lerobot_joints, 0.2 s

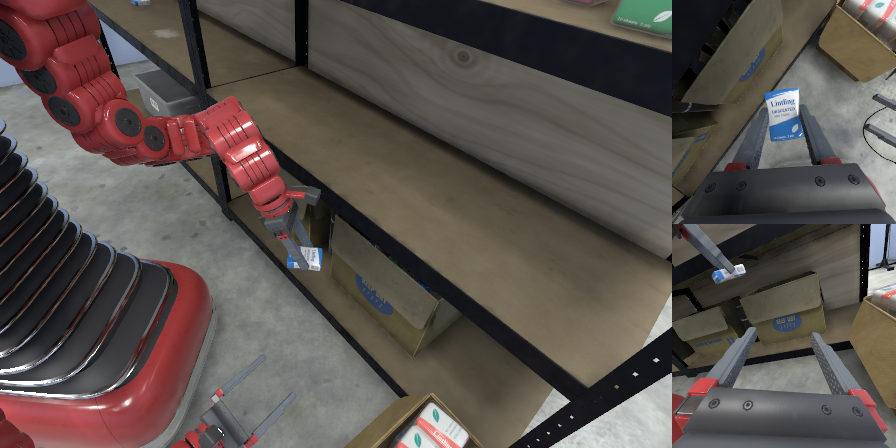R joints -23 -4 23 12 -16 23 -105, 502 -130 322, 60 80 -7, 72 -57 -39, 80. L joints -9 8 31 36 70 -38 -124, 533 86 446, 40 -2 -92, -5 -100 0, 43. Torso joints 236. Camera 595 -418 1028, 0 72 -69, 100 7 6
{"right_j1.pos": -22.8, "right_j2.pos": -4.0, "right_j3.pos": 23.5, "right_j4.pos": 12.0, "right_j5.pos": -16.2, "right_j6.pos": 23.4, "right_j7.pos": -104.8, "right_grip.pos": 100, "left_j1.pos": -9.2, "left_j2.pos": 7.5, "left_j3.pos": 30.9, "left_j4.pos": 36.0, "left_j5.pos": 70.0, "left_j6.pos": -38.0, "left_j7.pos": -124.5, "left_grip.pos": 54, "t1.pos": 235.9}

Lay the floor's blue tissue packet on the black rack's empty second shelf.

{"right_j1.pos": -22.7, "right_j2.pos": -4.1, "right_j3.pos": 23.5, "right_j4.pos": 12.0, "right_j5.pos": -16.2, "right_j6.pos": 23.4, "right_j7.pos": -104.8, "right_grip.pos": 100, "left_j1.pos": -6.5, "left_j2.pos": 11.8, "left_j3.pos": 30.6, "left_j4.pos": 35.2, "left_j5.pos": 81.1, "left_j6.pos": -39.0, "left_j7.pos": -131.7, "left_grip.pos": 54, "t1.pos": 235.8}
